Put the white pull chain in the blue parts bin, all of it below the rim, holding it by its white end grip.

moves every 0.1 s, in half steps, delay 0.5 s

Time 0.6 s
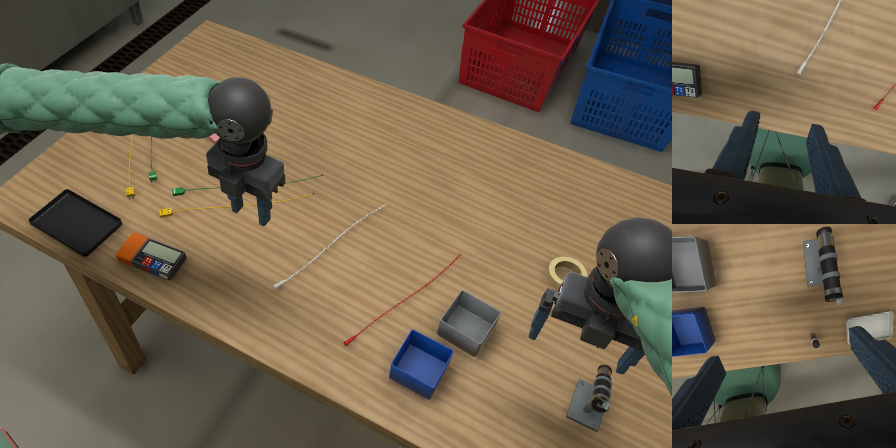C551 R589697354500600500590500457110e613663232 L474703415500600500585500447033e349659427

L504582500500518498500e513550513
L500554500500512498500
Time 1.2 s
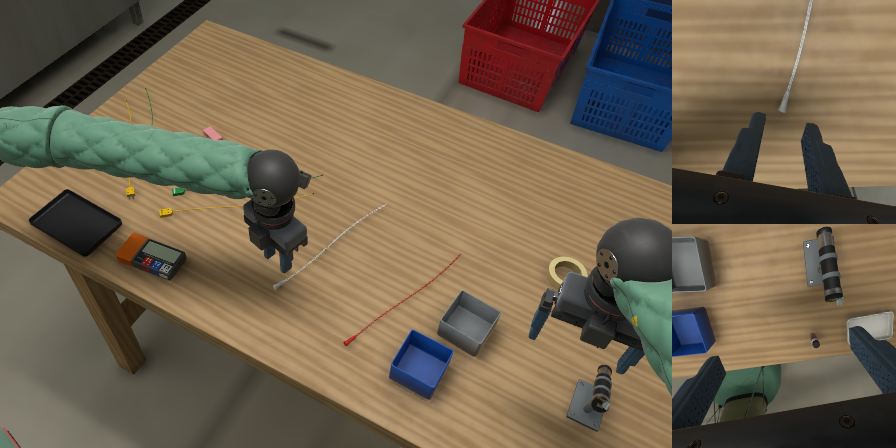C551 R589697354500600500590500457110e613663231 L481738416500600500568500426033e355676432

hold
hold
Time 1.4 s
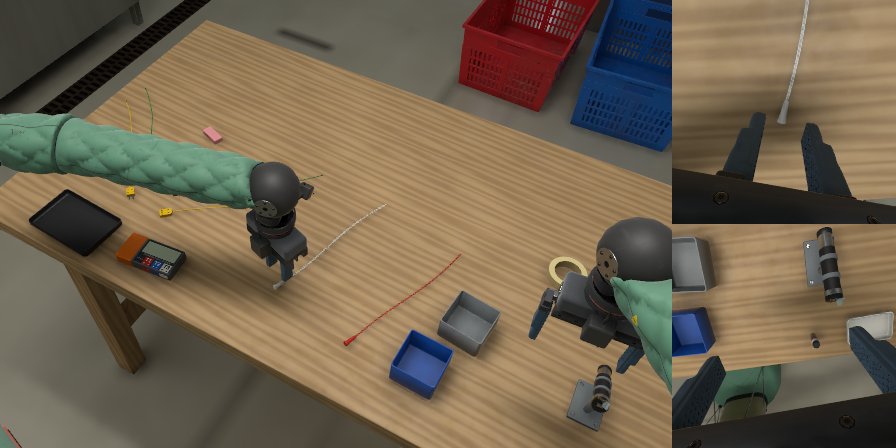C551 R589697354500600500590500457110e613663231 L481740416500600500567500425033e356677433

hold
L494494498
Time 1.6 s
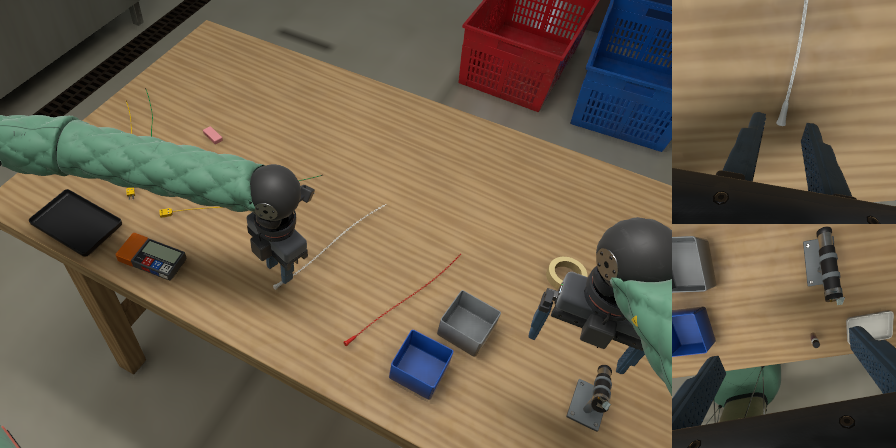C551 R589697354500600500590500457110e613663231 L481740416500600500566500425033e356678433

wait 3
L498506498
L498516498
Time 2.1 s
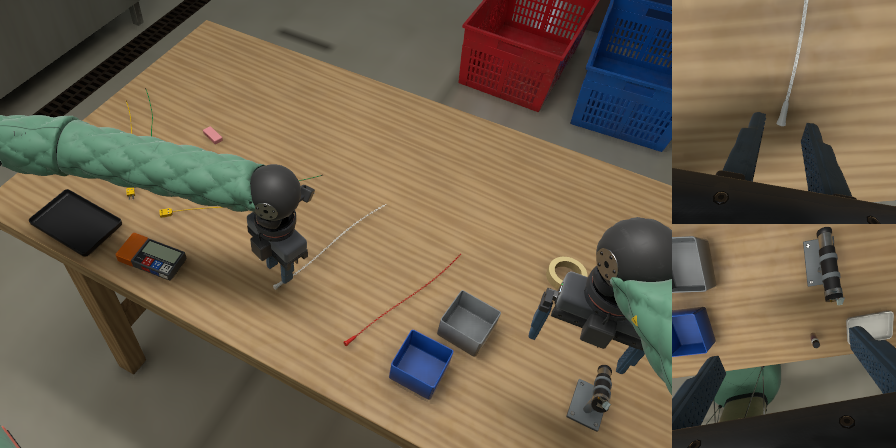C551 R589697354500600500590500457110e613663232 L480740416500600500566500425033e355678433

L496532498
L496540498
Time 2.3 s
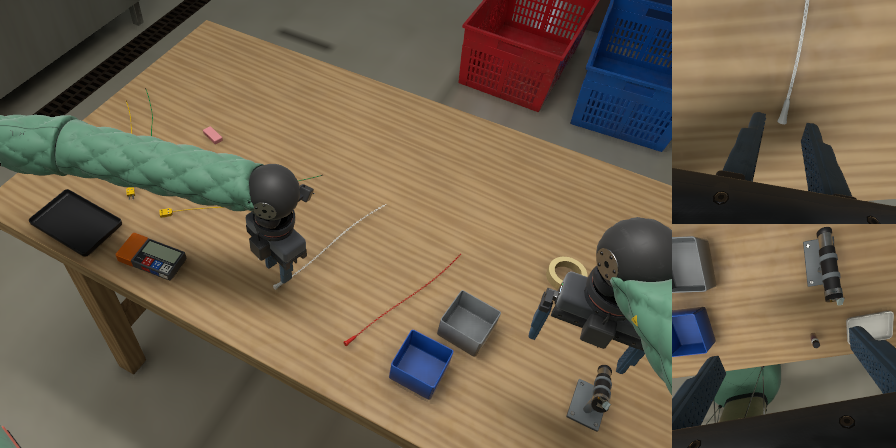C551 R589697354500600500590500457110e613663232 L480740416500600500566500425033e355678433

L498536498
L498524498
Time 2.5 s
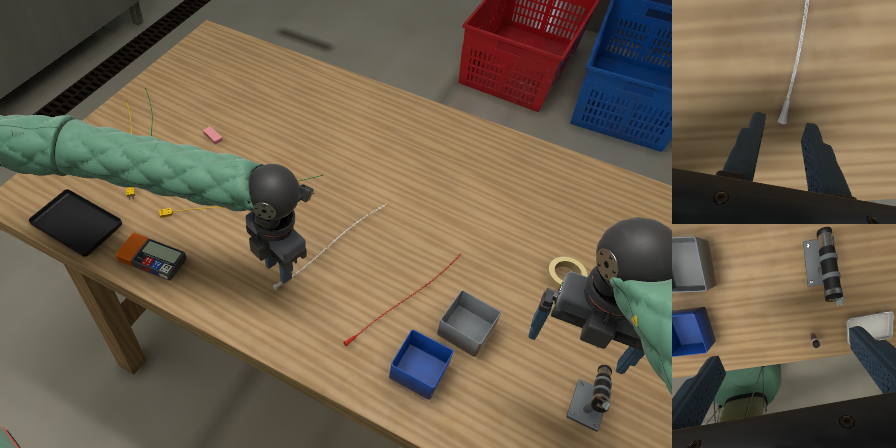C551 R589697354500600500590500457110e613663232 L480740416500600500566500425033e355678433

L498508500
L498500500
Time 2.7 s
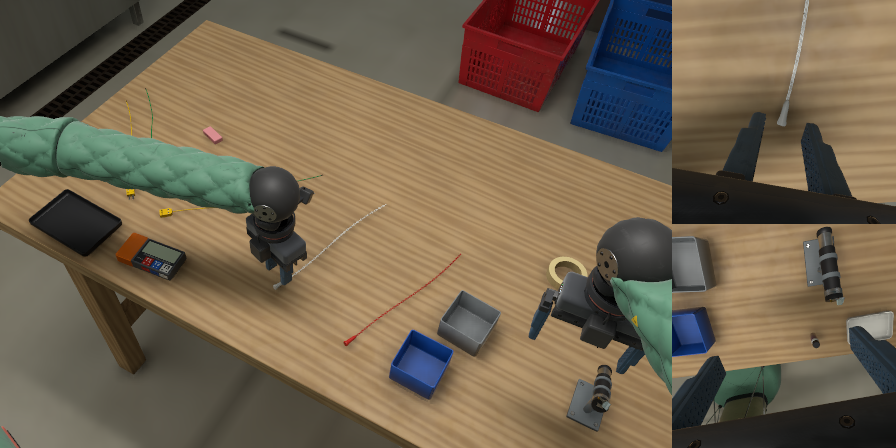C551 R589697354500600500590500457110e613663232 L480744416500600500566500425033e355680433

hold
L498498500500500498467
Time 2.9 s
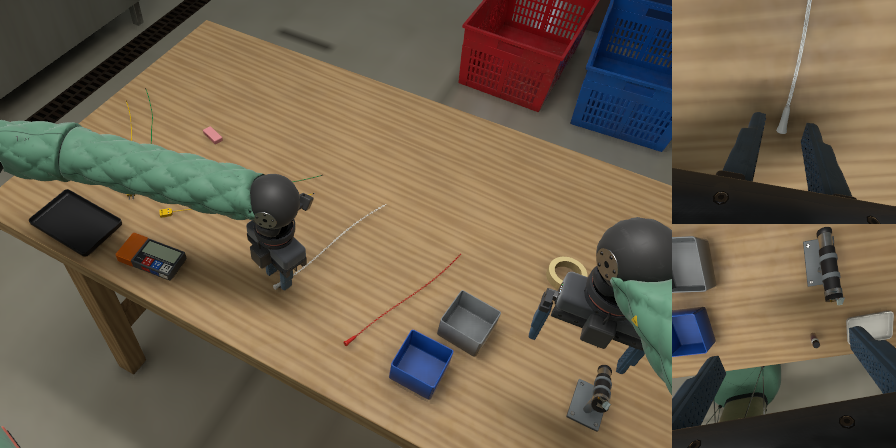C551 R589697354500600500590500457110e613663232 L480748415500600500566500425033e356682433

hold
L496496498500500500500
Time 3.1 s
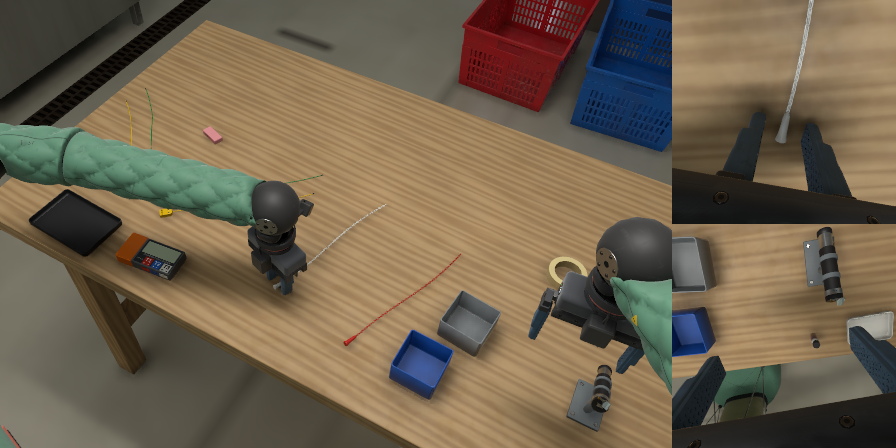C551 R589697354500600500590500457110e613663232 L480750415500600500566500425033e356683434

L498496498
hold
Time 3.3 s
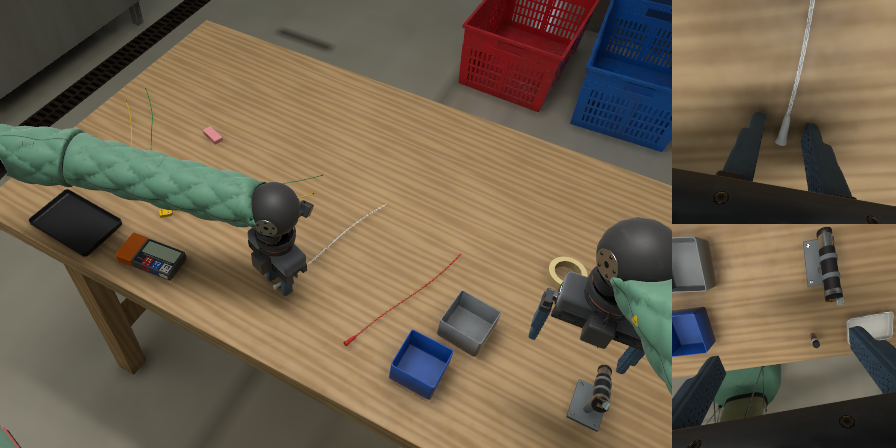C551 R589697354500600500590500457110e613663231 L480750415500600500566500425033e356683434

L498498500
hold
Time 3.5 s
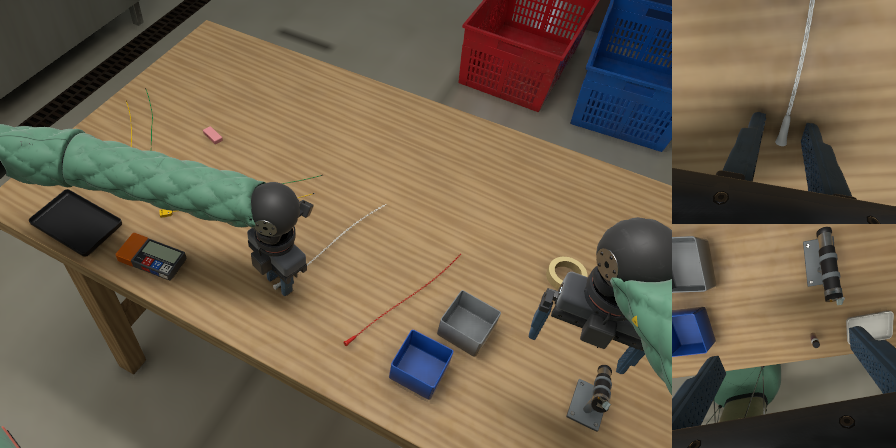C551 R589697354500600500590500457110e613663231 L480750416500600500566500425033e355683434

hold
hold
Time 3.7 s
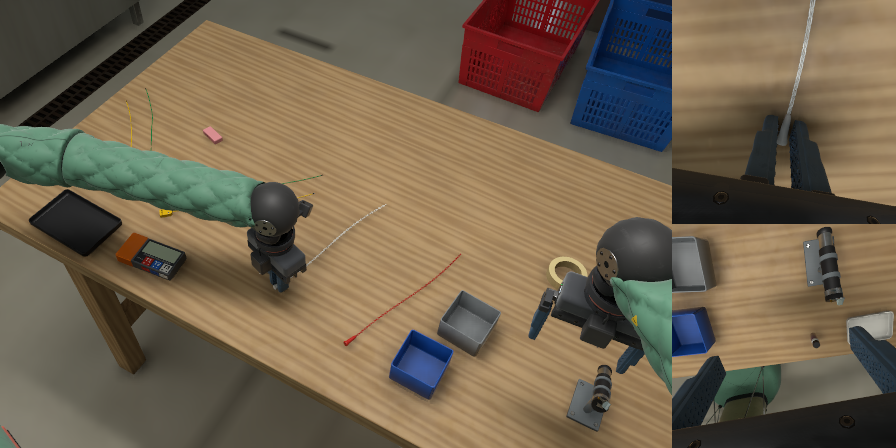C551 R589697354500600500590500457110e613663232 L480750415500600500566500425008e356683434

L498486498e506494500
L498472498e508486498
L498448500e506476496
L498428500
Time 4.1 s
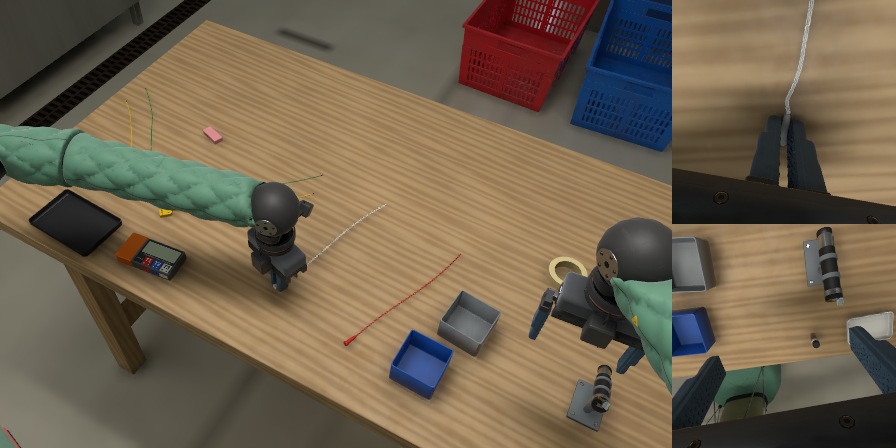C551 R589697354500600500590500457110e613663232 L480750416500600500566500425008e356683434

L496410500
L496402498
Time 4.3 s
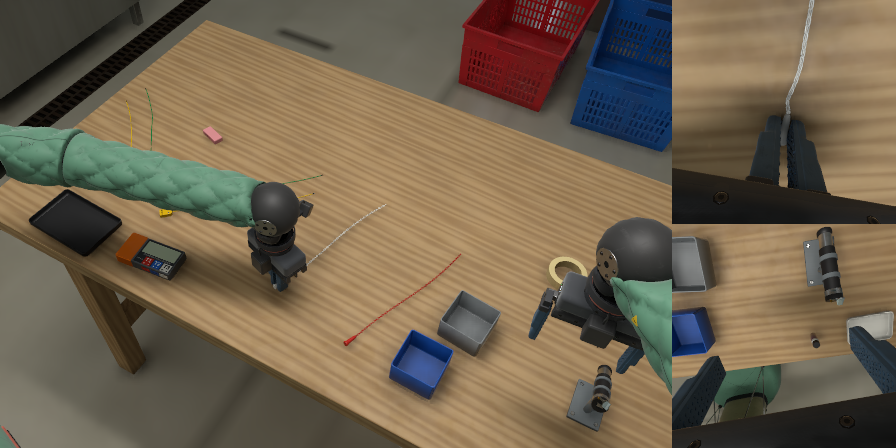C551 R589697354500600500590500457110e613663232 L480748415500600500566500425008e356682433

L498394498e509452490
L498396500
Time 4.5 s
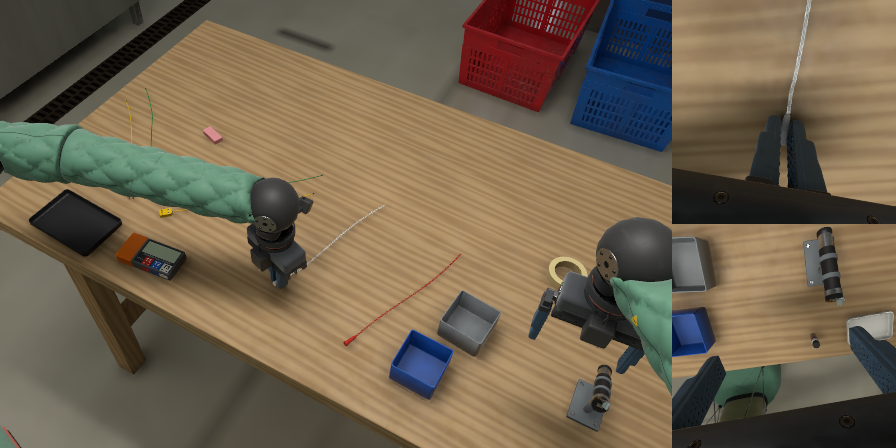C551 R589697354500600500590500457110e613663231 L480742416500600500566500425008e355679433

L498394500
L498398498
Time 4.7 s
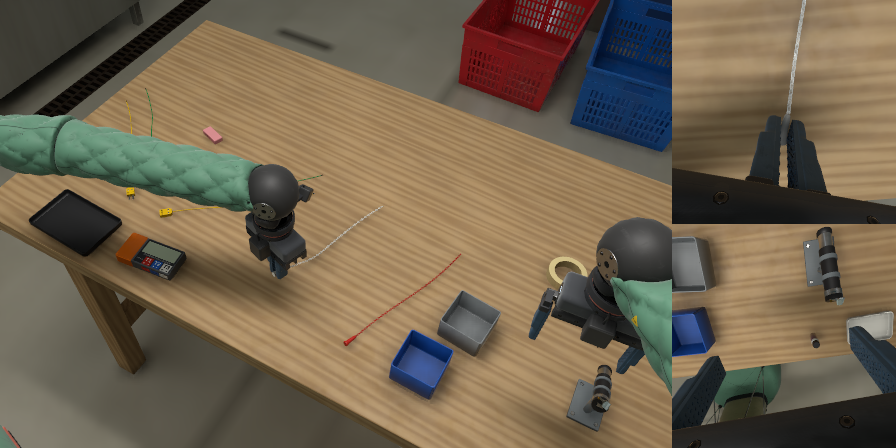C551 R589697354500600500590500457110e613663232 L480735416500600500566500425008e355675432

L498394500e513456489
L500394498e515452487
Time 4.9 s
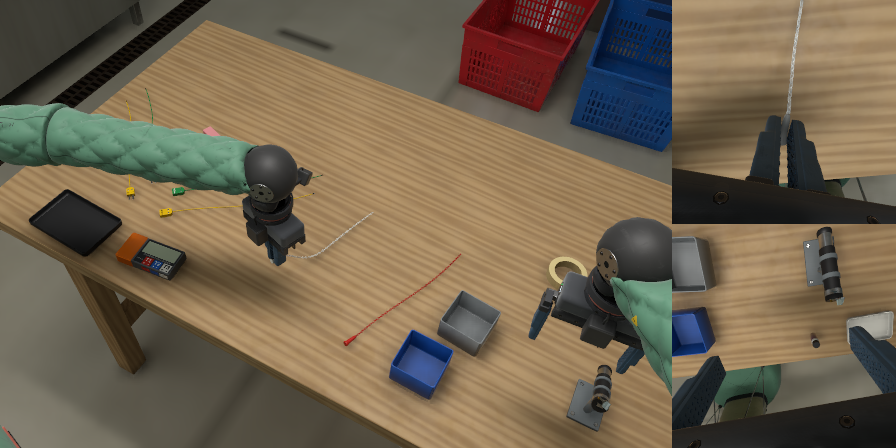C551 R589697354500600500590500457110e613663232 L480721415500600500566500425008e355670431

L504396492e525454487
L511396485e533456488
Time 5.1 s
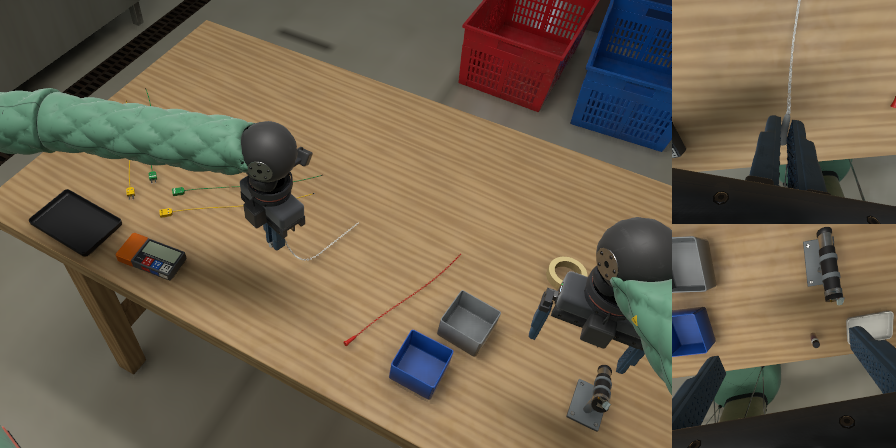C551 R589697354500600500590500457110e613663232 L480713415500600500566500425008e355665430

L516394473e537454486
L518400461e541450482
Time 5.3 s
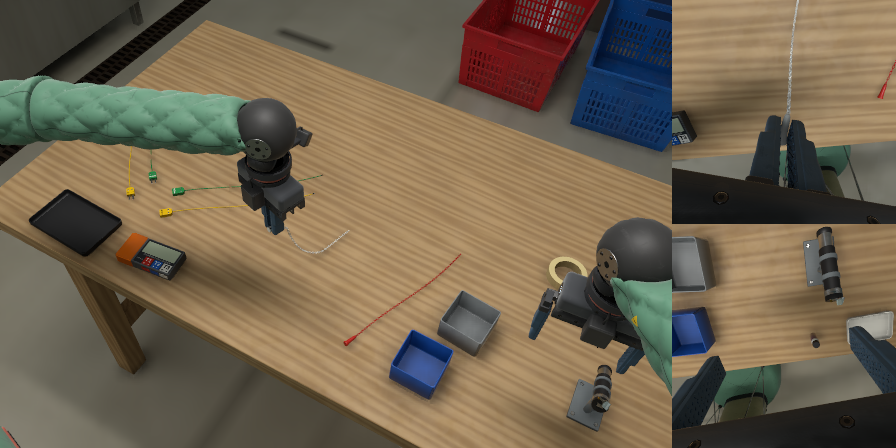C551 R589697354500600500590500457110e613663232 L480701416500600500566500425008e355660428

L527410449
L537428444
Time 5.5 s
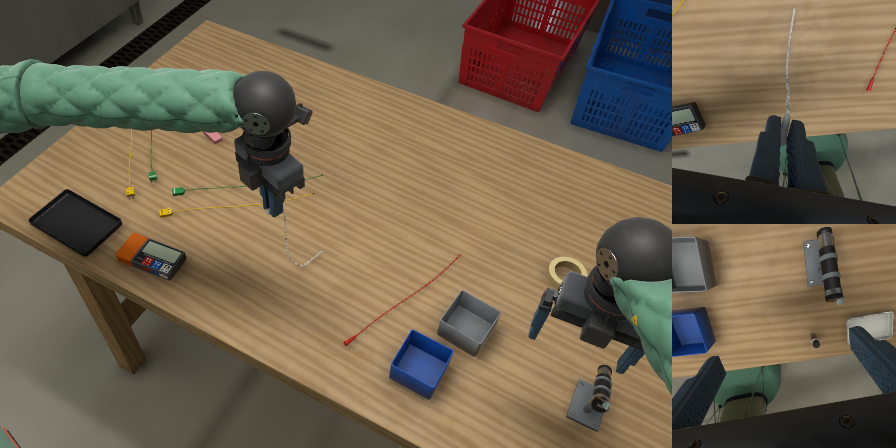C551 R589697354500600500590500457110e613663232 L481690415500600500566500425008e356654426

L553452445
L569472444e587472487
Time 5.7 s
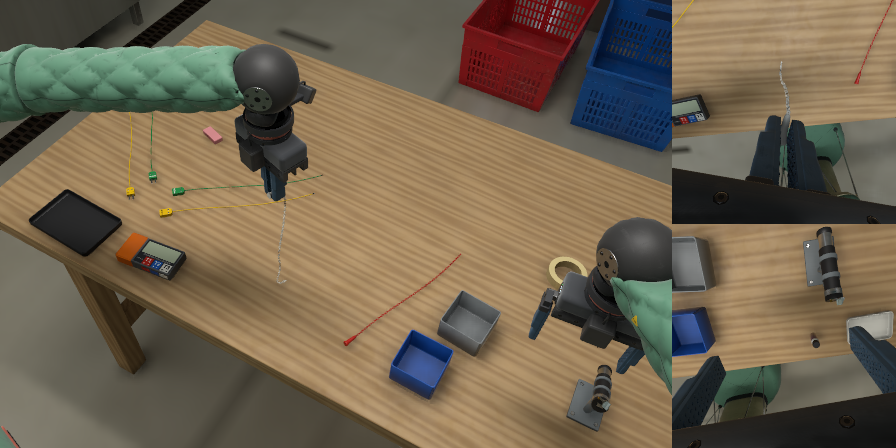C551 R589697354500600500590500457110e613663232 L483676411500600500566500425008e359649424

L581488445e595478486
L588496439e599484486
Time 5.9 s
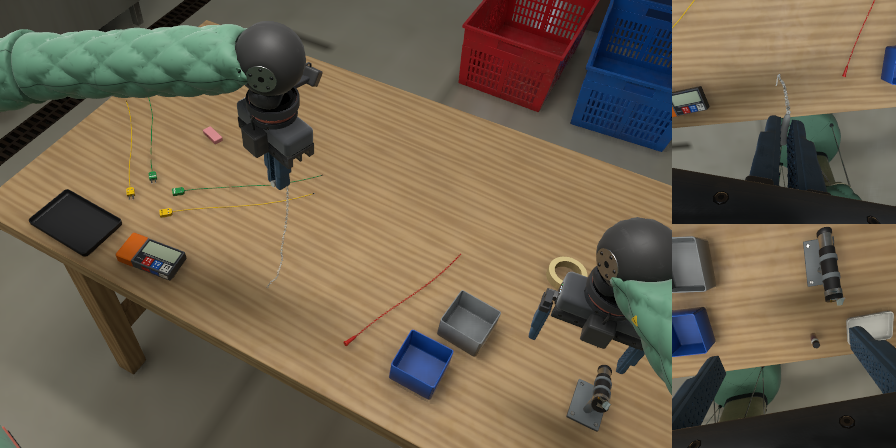C551 R589697354500600500590500457110e613663232 L486669407500600500566500425008e364643422

L586498437e601488484
L586496437e601488478
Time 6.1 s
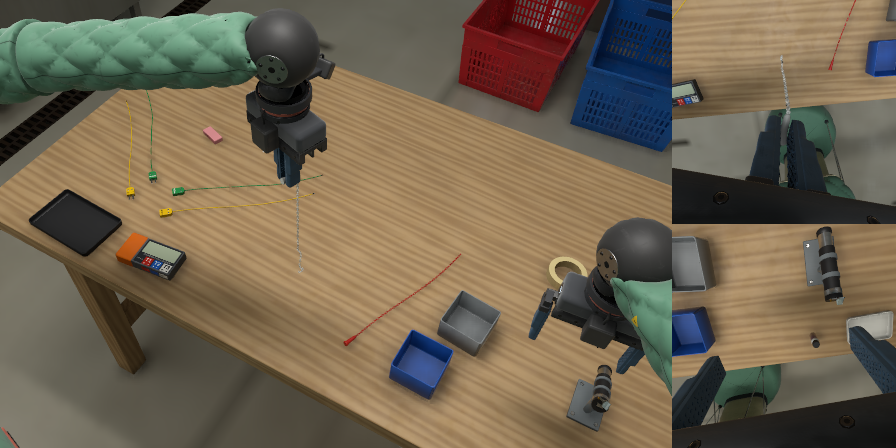C551 R589697354500600500590500457110e613663232 L494663400500600500566500425008e371639420

L582498443e598492476
L575498446e594496475
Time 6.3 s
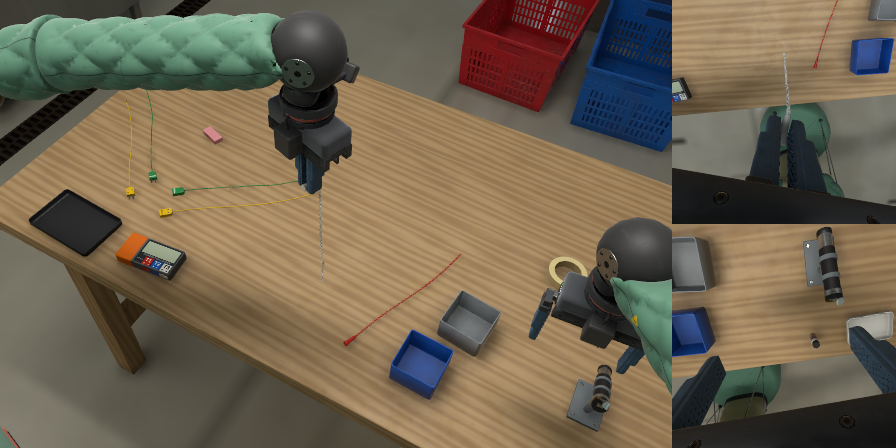C551 R589697354500600500590500457110e613663232 L501662395500600500566500425008e380635418

L565498452e582498477
L559498455e576500476
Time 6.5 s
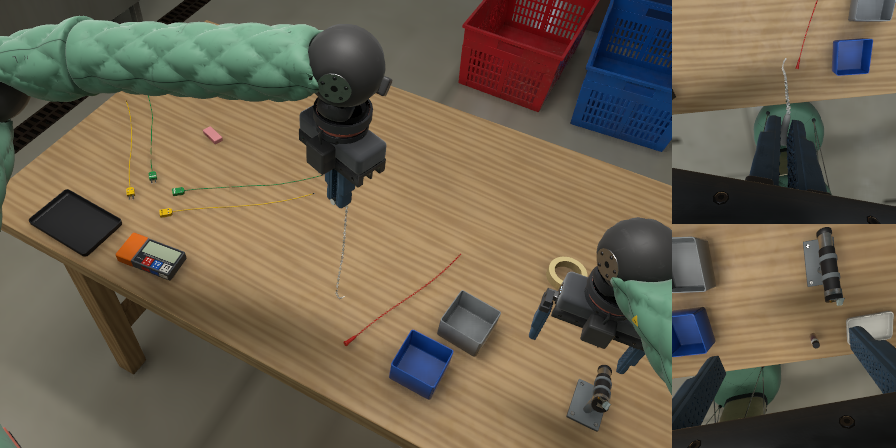C551 R589697354500600500590500457110e613663232 L514662386500600500566500425008e391633416

L546496465e563502480
L538496472e553504481
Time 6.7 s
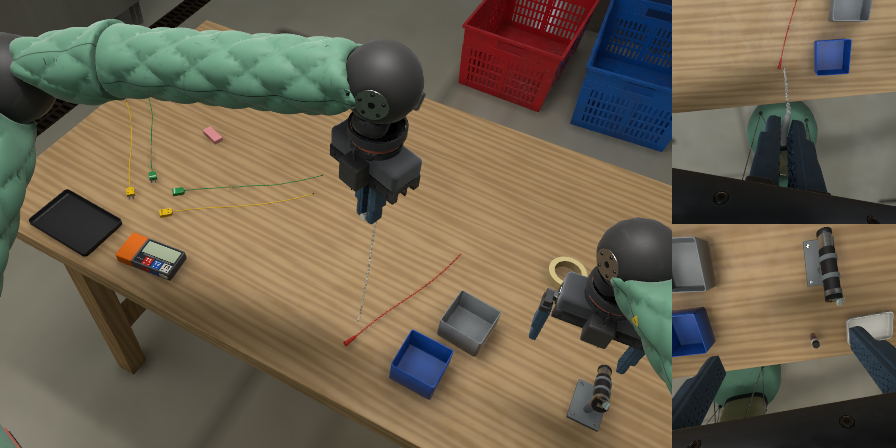C551 R589697354500600500590500457110e613663232 L523662380499600500566500425008e401631413

L525498479e541504486
L517498485
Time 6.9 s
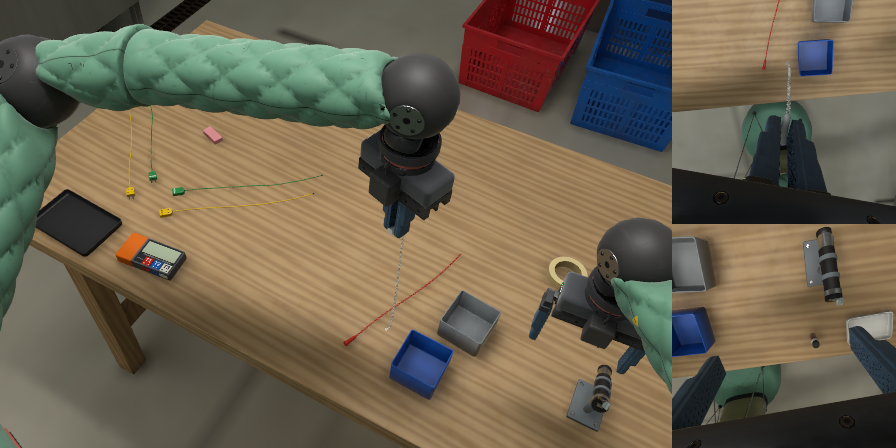C551 R589697354500600500590500457110e613663232 L530662375500600500566500425008e409630410

L506496492
hold
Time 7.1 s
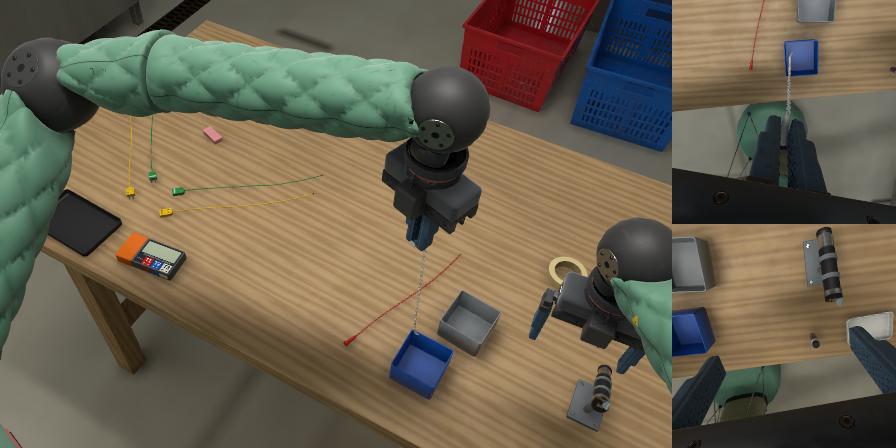C551 R589697354500600500590500457110e613663232 L534662372500600500566500425008e415629408

L498498498
hold
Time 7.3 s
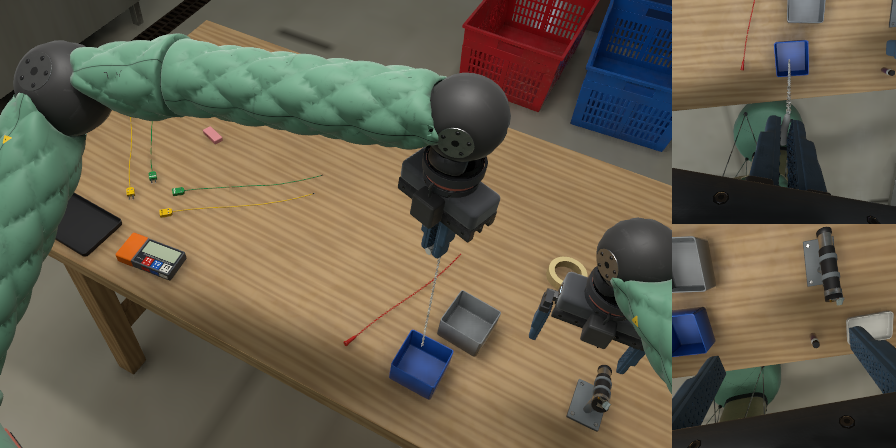C551 R589697354500600500590500457110e613663232 L538662370500600500566500425008e418629406

hold
hold
